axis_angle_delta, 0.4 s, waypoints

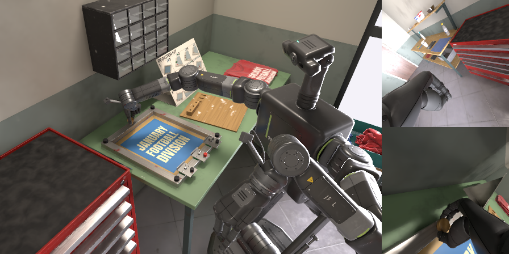R 422 -684 54, 0 0 -100, -46 -89 0, 26, tips 14 23 124, 24 63 125, 6 63 125, -10 43 56, -22 41 51. L 504 247 401, 0 0 -100, -100 0 0, 0, tips 13 -49 121, 21 -45 123, 5 -50 125, -12 -51 122, -28 -88 110. Base. Camera 780 520 975, -41 -67 -61, -87 49 5

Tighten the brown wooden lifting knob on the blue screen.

right position: 0.1 0.0 0.0; rotation: 0.00 0.02 -1.00 24.3; gripper: 1.1; thumb: 0.4 2.1 -0.5; index: -0.2 -1.2 -0.4; middle: 0.0 -1.1 -0.5; ring: 0.0 0.1 0.0; little: 0.0 0.0 0.0
left position: 0.1 0.0 0.0; rotation: -0.63 0.77 -0.14 0.1; gripper: 0.1; thumb: 0.8 -3.3 -2.3; index: -0.2 1.8 -1.0; middle: 0.0 1.2 -0.6; ring: 0.0 0.0 0.0; little: 0.0 0.1 0.1
base: 0.0 0.0 0.0
